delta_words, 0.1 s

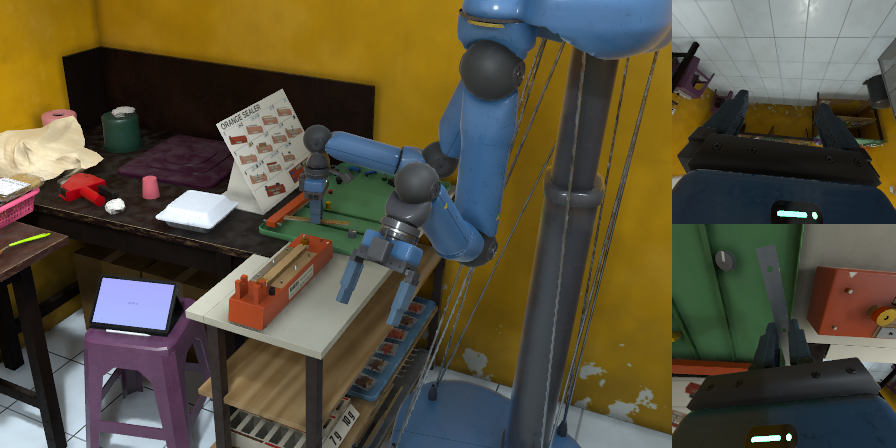R -39 842 1721, -1 100 0, -18 0 -98, 18. L 67 654 994, -35 82 -44, 78 0 -62, 94. Base. Camera 932, 1 45 89, 100 -2 0

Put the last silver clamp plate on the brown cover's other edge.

R left 10 up 22 near 49 ccw 15 tipright 1 close 6 L right 0 B500500500
